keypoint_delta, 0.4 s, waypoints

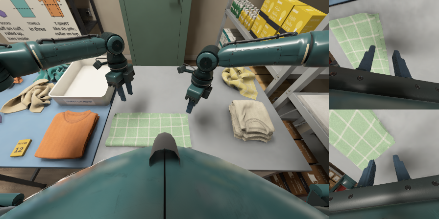R 109 427 341, -10 99 -8, 50 11 86, 39. L -163 420 400, 3 99 -17, 40 14 91, 39. Base. Head 0 53. Camera 1347, 0 79 61, 100 0 0

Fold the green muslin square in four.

R505495414482506553530495519 L571484486514499494473502510 B500500500
